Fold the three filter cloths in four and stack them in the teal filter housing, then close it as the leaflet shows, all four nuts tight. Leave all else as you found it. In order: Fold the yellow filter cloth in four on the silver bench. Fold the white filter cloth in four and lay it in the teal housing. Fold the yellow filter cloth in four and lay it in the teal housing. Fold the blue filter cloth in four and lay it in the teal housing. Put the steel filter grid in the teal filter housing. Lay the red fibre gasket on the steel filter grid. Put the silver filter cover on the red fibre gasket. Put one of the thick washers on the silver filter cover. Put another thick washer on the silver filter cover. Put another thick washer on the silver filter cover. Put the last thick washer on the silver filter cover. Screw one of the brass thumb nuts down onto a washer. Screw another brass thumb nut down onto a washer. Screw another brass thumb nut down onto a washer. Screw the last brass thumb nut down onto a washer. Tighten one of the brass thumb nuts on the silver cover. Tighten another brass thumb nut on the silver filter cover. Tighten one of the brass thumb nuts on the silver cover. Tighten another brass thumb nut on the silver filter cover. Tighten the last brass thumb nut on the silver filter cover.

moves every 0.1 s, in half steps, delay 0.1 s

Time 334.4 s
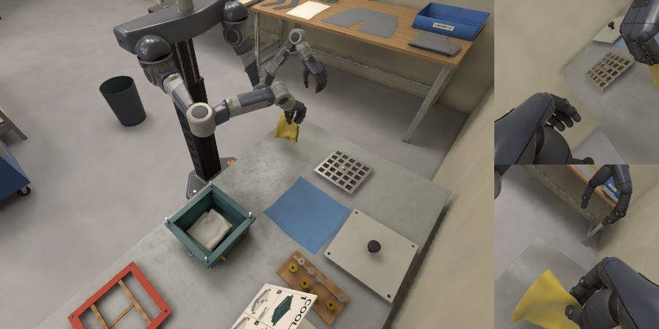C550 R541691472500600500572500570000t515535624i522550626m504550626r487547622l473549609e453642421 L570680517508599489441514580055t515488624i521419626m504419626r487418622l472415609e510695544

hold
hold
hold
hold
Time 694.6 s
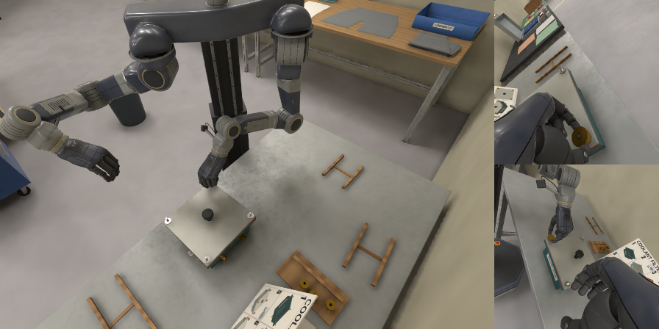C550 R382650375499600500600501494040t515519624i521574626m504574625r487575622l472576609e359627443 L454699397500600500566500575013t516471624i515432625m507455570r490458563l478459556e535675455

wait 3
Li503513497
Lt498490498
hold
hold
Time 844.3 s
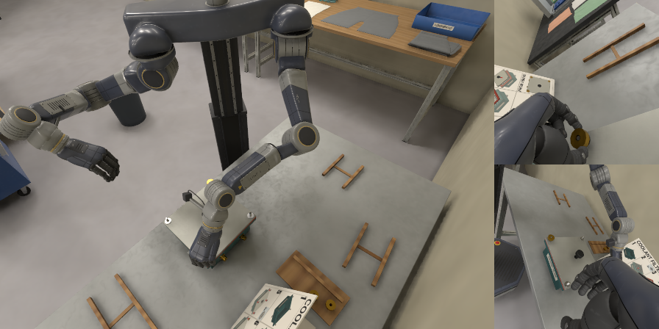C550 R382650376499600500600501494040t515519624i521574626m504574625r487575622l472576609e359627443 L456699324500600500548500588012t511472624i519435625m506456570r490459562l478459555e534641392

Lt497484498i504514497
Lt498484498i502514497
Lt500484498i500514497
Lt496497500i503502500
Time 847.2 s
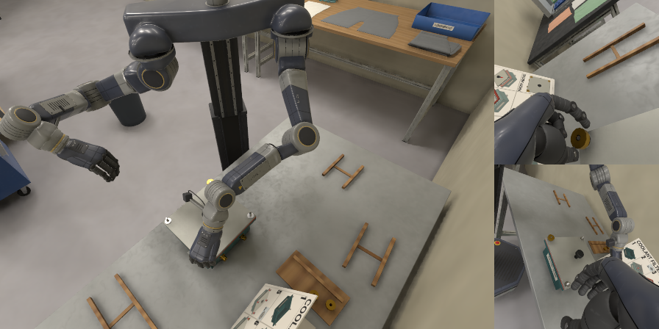C550 R382650375499600500600501494040t515519624i521574626m504574625r487575622l472576609e359627443 L456699324500600500548500588008t498469624i532436625m506456570r490459562l478459555e534642392

Lt514504500i486497500
Lt508497499i493504499
Lt503490498i499510498
Lt501486497i501514497
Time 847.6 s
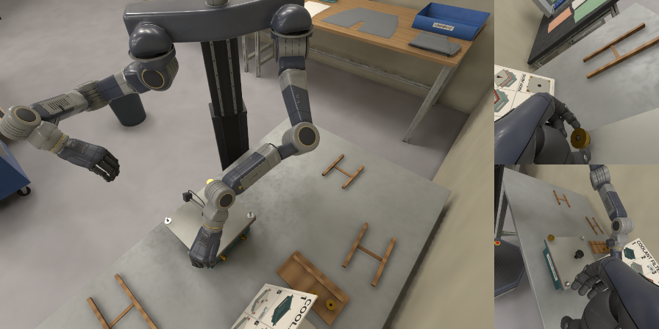C550 R382650376499600500600501494040t515519624i521574626m504574625r487575622l472576609e359627444 L456699324500600500548500588018t515475624i515430625m506456570r490459562l478459555e534642392

Lt498488497i502513497
hold
Lt497488497i504512497
Lt496487497i505513497
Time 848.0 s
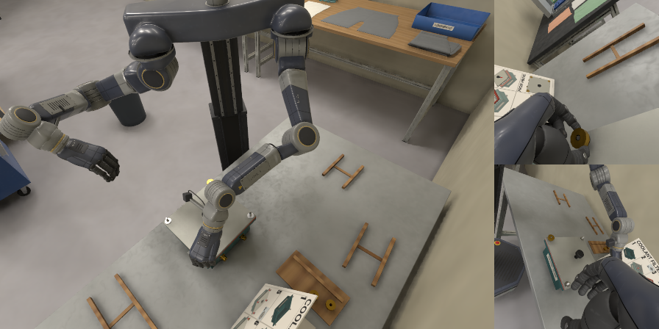C550 R382650375499600500600501494040t515519624i521574626m504574625r487575622l472576609e359627443 L456699324500600500548500588013t515472624i515434625m506456570r490459562l478459555e534642392

Lt495486498i505513497
Lt496485498i505514497
Lt497484498i503514497
Lt499483497i502515496
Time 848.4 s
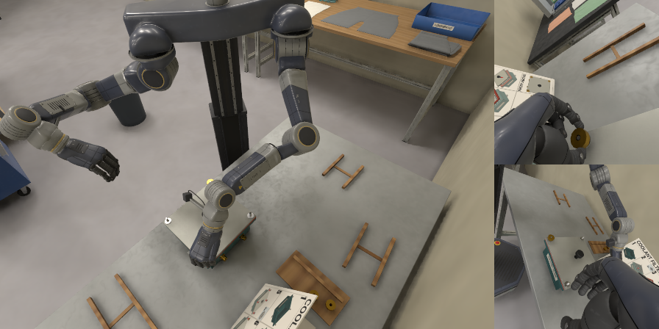C550 R382650376499600500600501494040t515519624i521574626m504574625r487575622l472576609e359627443 L456699324500600500548500588011t507471624i523435625m506456570r490459562l478459555e534642392

hold
Lt496497500i503502500
Lt495500500i504499500
Lt496502500i504498500
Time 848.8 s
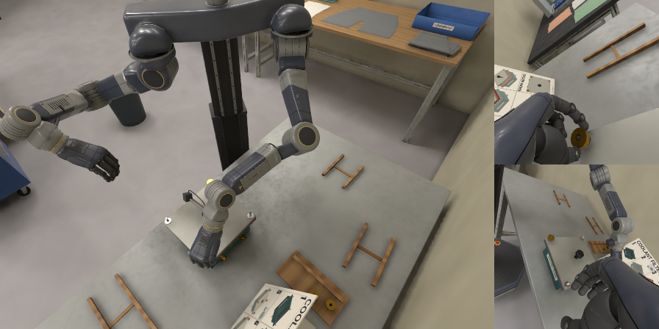C550 R382650376499600500600501494040t515519624i521574626m504574625r487575622l472576609e359627443 L456699324500600500548500588004t501467624i529440625m506456570r490459562l478459555e534642392

Lt501505500i500495500
Lt508508500i492492500
Lt515509500i485492500
Lt517506500i485494500
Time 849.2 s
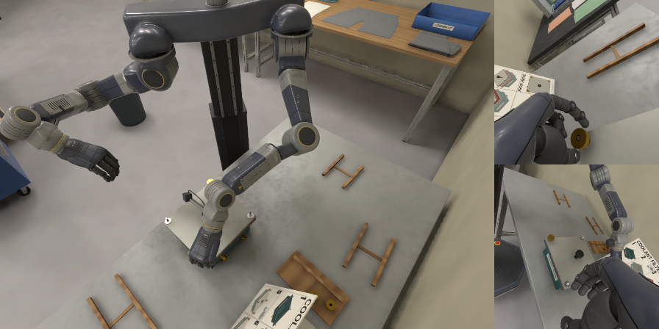C550 R382650375499600500600501494040t515519624i521574626m504574625r487575622l472576609e359627443 L456699324500600500548500588011t500471624i529434625m506456570r490459562l478459555e534642392

Lt511500499i491500499
Lt505492499i497508499
Lt501487498i500513498
Lt498487498i502514498
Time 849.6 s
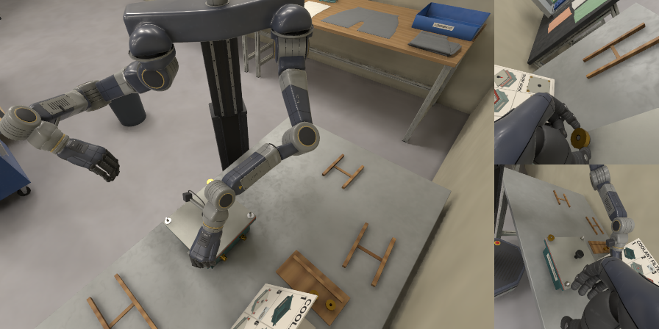C550 R382650376499600500600501494040t515519624i521574626m504574625r487575622l472576609e359627444 L456699324500600500548500588016t516474624i515432625m506456570r490459562l478459555e534642392

hold
Lt497488497i503512497
Lt497487497i504512496
Lt496486497i505513496
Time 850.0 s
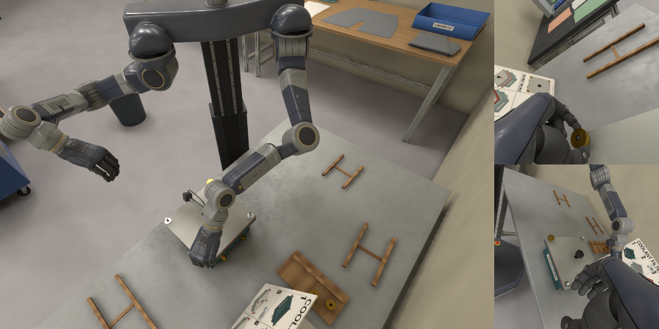C550 R382650376499600500600501494040t515519624i521574626m504574625r487575622l472576609e359627443 L456699324500600500548500588013t515472624i516434626m506456570r490459562l478459555e534641392

Lt496485497i505514496
Lt496484497i504514496
Lt498483498i502515497
Lt500484498i500515497
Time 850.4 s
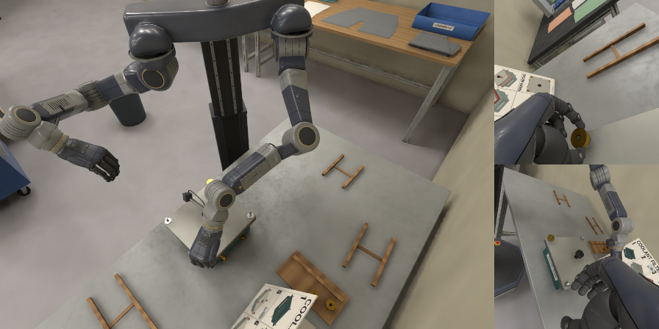C550 R382650376499600500600501494040t515519624i521574626m504574625r487575622l472576609e359627443 L456699324500600500548500588010t506470624i524436625m506456570r490459562l478459555e534642392

Lt496496500i503503500
Lt496499500i504500500
Lt496501500i505498500
Lt499503500i502497500
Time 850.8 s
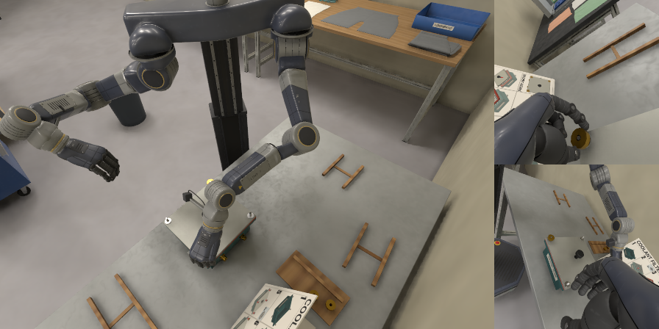C550 R382650376499600500600501494040t515519624i521574626m504574625r487575622l472576609e359627443 L456699324500600500548500588005t499467624i530439626m506456570r490459562l478459555e534641392

Lt505507500i495493500
Lt512509500i487492500
Lt517507499i484493499
Lt513503499i488498499
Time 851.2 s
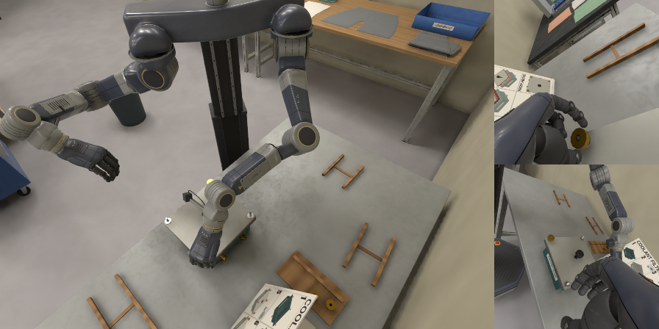C550 R382650375499600500600501494040t515519624i521574626m504574625r487575622l472576609e359627443 L456699324500600500548500588014t503473625i526433626m506456570r490459562l478459555e534642392

Lt508496499i495505499
Lt503489498i500511498
Lt501486498i502514498
Lt498488498
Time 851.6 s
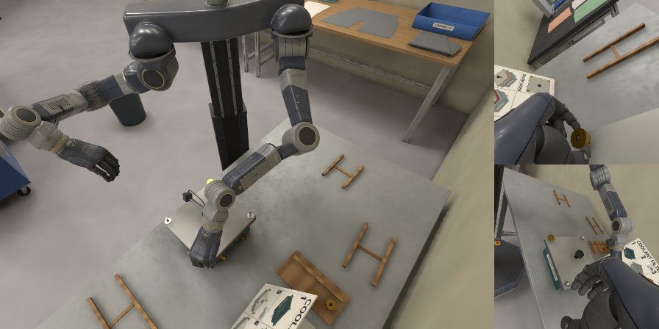C550 R382650375499600500600501494040t515519624i521574626m504574625r487575622l472576609e359627443 L456699324500600500548500588014t516473624i515433625m506456570r490459562l478459555e534642392

Lt497488497i502512497
Lt496488497i503512497
Lt495487497i504513496
Lt495486497i505513496
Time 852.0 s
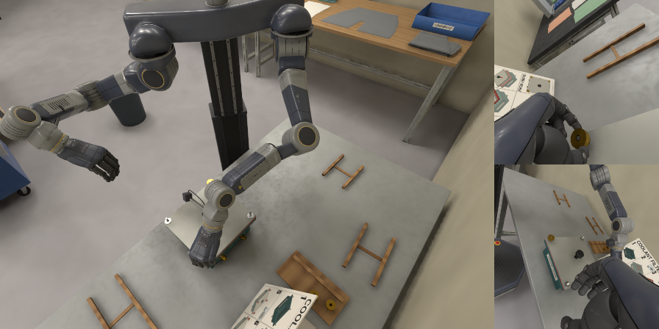C550 R382650376499600500600501494040t515519624i521574626m504574625r487575622l472576609e359627443 L456699324500600500548500588013t513472624i517434625m506456570r490459562l478459555e534642392

Lt496484497i505514496
Lt498484498i504514497
Lt499483498i501514497
Li499514497
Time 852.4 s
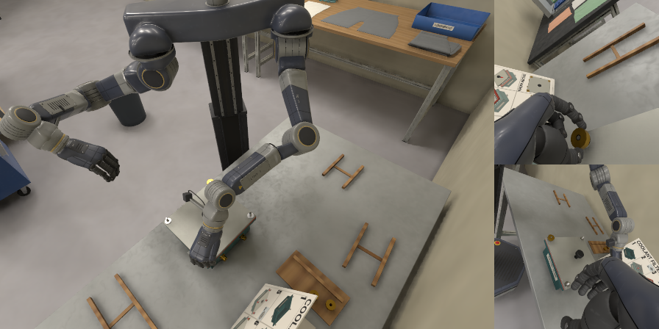C550 R382650376499600500600501494040t515519624i521574626m504574625r487575622l472576609e359627443 L456699324500600500548500588007t504469624i527438625m506456570r490459562l478459555e534642392

Lt496497500i503502500
Lt495501500i505499500
Lt497502500i504497500
Lt502506500i499494500
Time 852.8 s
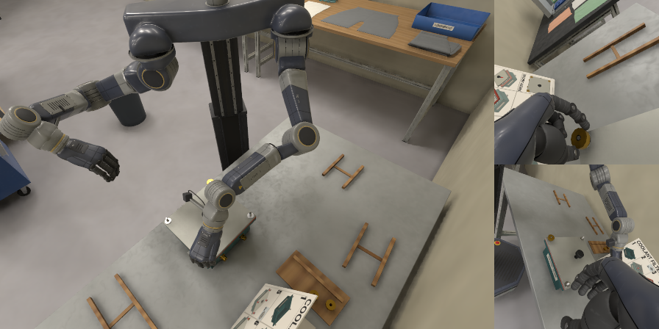C550 R382650375499600500600501494040t515519624i521574626m504574625r487575622l472576609e359627443 L456699324500600500548500588005t497467624i532439626m506456570r490459562l478459555e534642392

Lt510509500i491492500
Lt516509500i484492500
Lt515506500i485495500
Lt510499499i492502499
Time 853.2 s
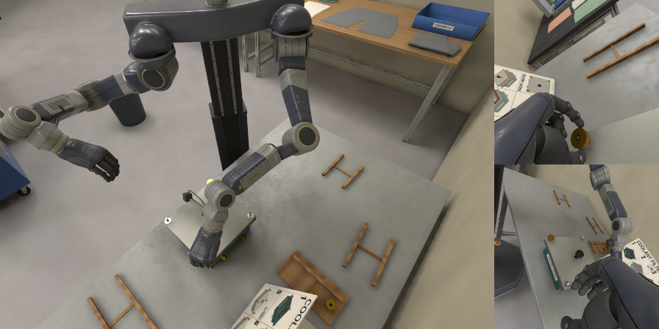C550 R382650376499600500600501494040t515519624i521574626m504574625r487575622l472576609e359627443 L456699324500600500548500588018t510476624i520430626m506456570r490459562l478459555e534642392

Lt504491498i498509498
Lt501486497i501514497
Lt498487497i502513497
Lt498488498
Lt497488497i503512497
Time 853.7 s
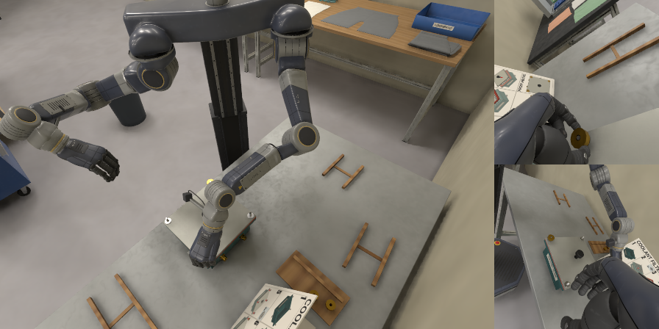C550 R382650375499600500600501494040t515519624i521574626m504574625r487575622l472576609e359627443 L456699324500600500548500588013t515472624i515434625m506456570r490459562l478459555e534642392

Lt496487497i504513497
Lt495486497i505513497
Lt495485498i505514497
Lt497484498i504514497
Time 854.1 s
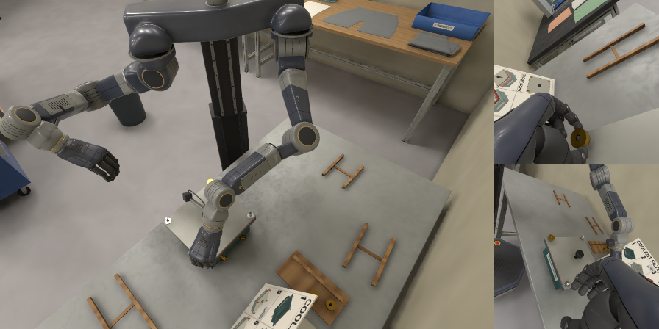C550 R382650376499600500600501494040t515519624i521574626m504574625r487575622l472576609e359627443 L456699324500600500548500588012t510472624i520434625m506456570r490459562l478459555e534642392

Lt498483498i502515497
Li500514496
Lt496496499i503503499
Lt496500500i504500500
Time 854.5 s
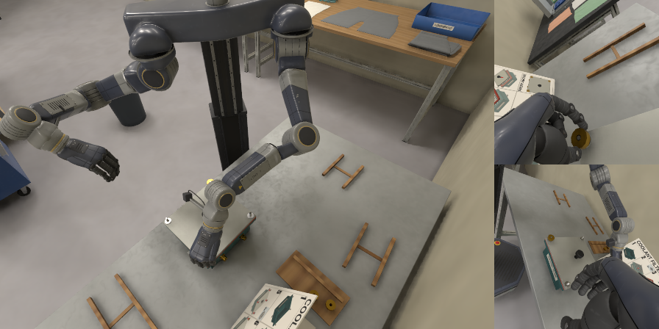C550 R382650376499600500600501494040t515519624i521574626m504574625r487575622l472576609e359627443 L456699324500600500548500588005t501467624i528439626m506456570r490459562l478459555e534641392

Lt496502500i505498500
Lt500504500i501496500
Lt507507500i494492500
Lt514509500i486491500
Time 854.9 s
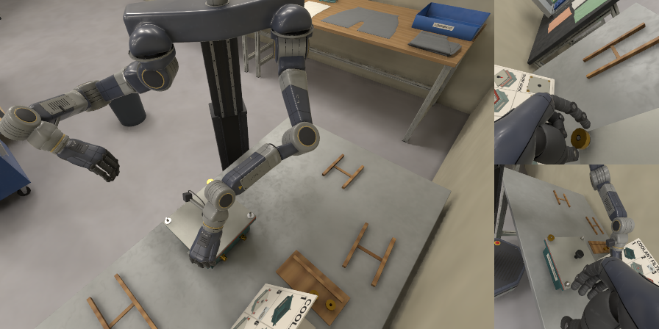C550 R382650375499600500600501494040t515519624i521574626m504574625r487575622l472576609e359627443 L456699324500600500548500588007t497468624i533438625m506456570r490459562l478459555e534642392

Lt517507500i484494500
Lt512502499i489499499
Lt506494499i496507499
Lt502488498i501513498
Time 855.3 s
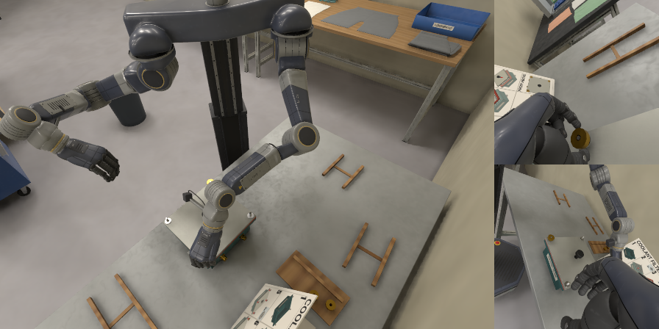C550 R382650376499600500600501494040t515519624i521574626m504574625r487575622l472576609e359627444 L456699324500600500548500588019t515476624i516429625m506456570r490459562l478459555e534642392

Lt501486498i502514498
Lt498488497
Lt497488497i502512497
Lt496488497i503512496
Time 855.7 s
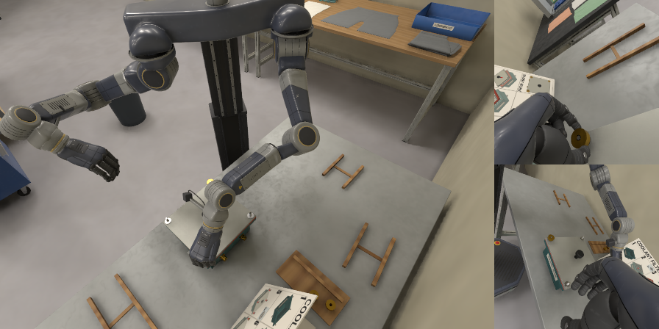C550 R382650376499600500600501494040t515519624i521574626m504574625r487575622l472576609e359627443 L456699324500600500548500588013t515472624i516434626m506456570r490459562l478459555e534642392

L502500502t496487497i505513496
Lt495486497i505513496
Lt496484498i505514497
Lt497483498i503514497
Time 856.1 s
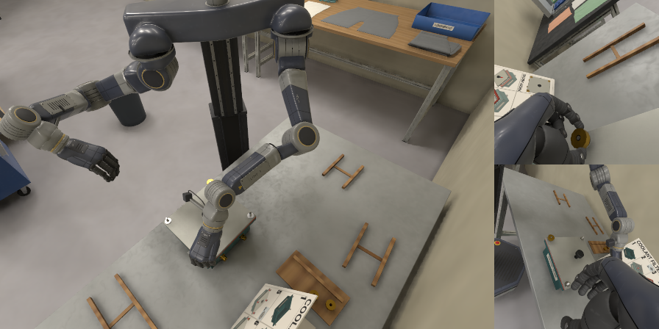C550 R382650376499600500600501494040t515519624i521574626m504574625r487575622l472576609e359627443 L456699324500600500548500588011t508471624i522435625m506456570r490459562l478459555e534642392

Lt499483498i501514497
Li499514496
Lt496499500i503501500
Lt496502500i505498500
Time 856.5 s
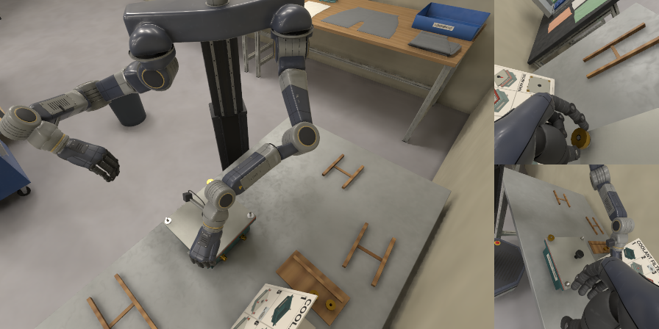C550 R382650376499600500600501494040t515519624i521574626m504574625r487575622l472576609e359627443 L456699324500600500548500588004t500466624i529440625m506456570r490459562l478459555e534642392

Lt498503500i503496500
Lt504506500i497493500
Lt511509500i489491500
Lt517508500i484493500
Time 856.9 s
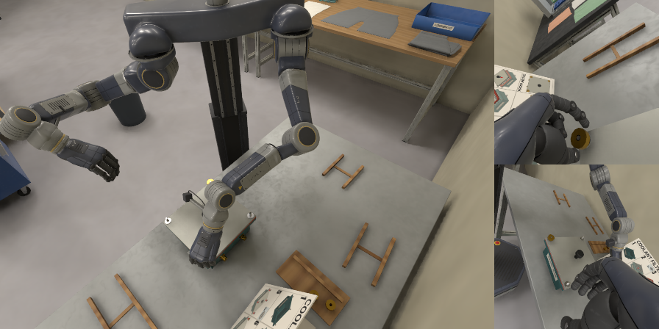C550 R382650375499600500600501494040t515519624i521574626m504574625r487575622l472576609e359627443 L456699324500600500548500588010t500470624i530435625m506456570r490459562l478459555e534642392

Lt515504500i487497500
Lt508497499i493504499
Lt503490498i499510498
Lt501486497i501514497
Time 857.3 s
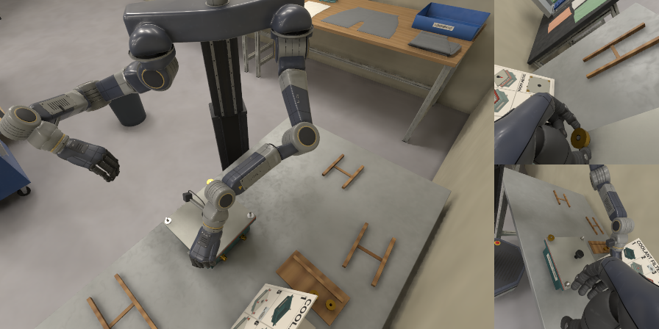C550 R382650376499600500600501494040t515519624i521574626m504574625r487575622l472576609e359627444 L456699324500600500548500588016t516474624i515432625m506456570r490459562l478459555e534642392

Lt498488497
Lt497488497i502512497
Lt496488497i503512497
Lt496487497i504513497
Lt496486497i506513497
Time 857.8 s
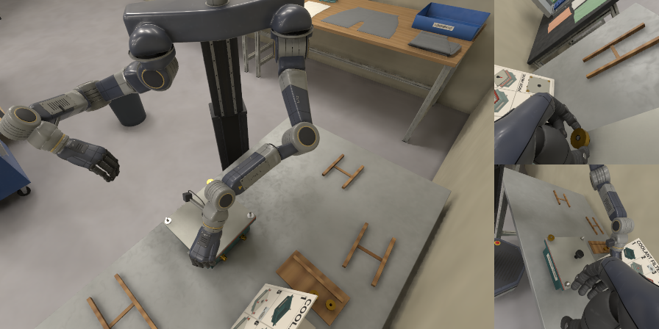C550 R382650376499600500600501494040t515519624i521574626m504574625r487575622l472576609e359627443 L456699324500600500548500588013t514473624i516434625m506456570r490459562l478459555e534642392

Lt496485498i506514497
Lt497484498i504515497
Lt498483498i501515497
Lt501484498
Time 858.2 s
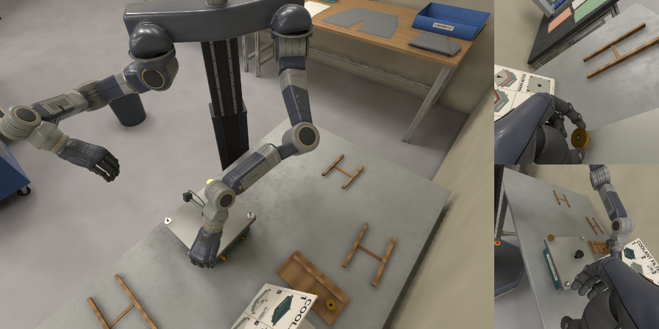C550 R382650376499600500600501494040t515519624i521574626m504574625r487575622l472576609e359627443 L456699324500600500548500588009t505470624i525437626m506456570r490459562l478459555e534642392

Lt496497500i503502500
Lt496500499i505499499
Lt496501499i505498499
Lt500505500i500495500
